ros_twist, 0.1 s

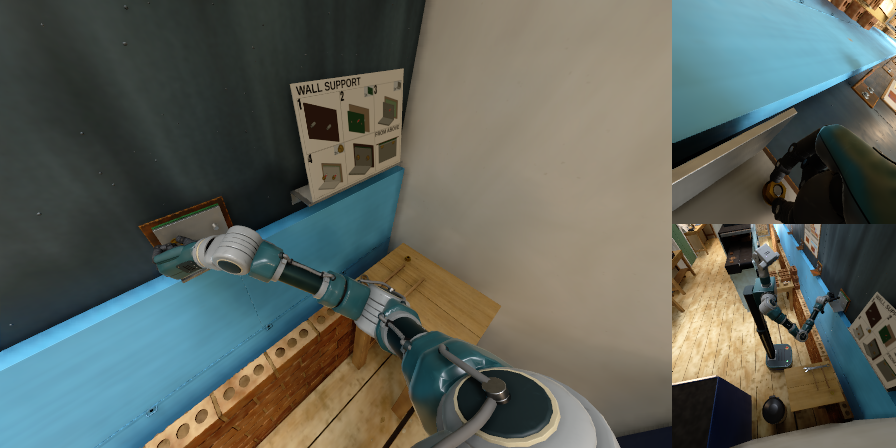R 643 70 1155, 98 16 -9, -18 89 -41, 2, tips 9 33 123, 23 58 125, 7 44 66, -10 41 58, -21 40 53. Base. Head -32 40. Camera 126 -47 1541, 65 -40 -65, -53 -85 0

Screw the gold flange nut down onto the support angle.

twist: {linear: {x: 0.003, y: -0.003, z: 0.004}, angular: {x: 1.96, y: 0.35, z: -0.18}}
gripper: {position: 0.000}
thumb: {thumb_x: 0.012, thumb_y: 0.002, thumb_z: -0.002}
index: {index_x: 0.000, index_y: 0.000, index_z: 0.000}
middle: {middle_x: 0.000, middle_y: 0.005, middle_z: -0.010}
ring: {ring_x: -0.004, ring_y: 0.008, ring_z: -0.009}
little: {little_x: 0.000, little_y: 0.000, little_z: 0.000}
cmd_vel: {linear: {x: 0.000, y: 0.000}, angular: {z: 0.00}}
head: {pan: 0.00, tilt: 0.00}
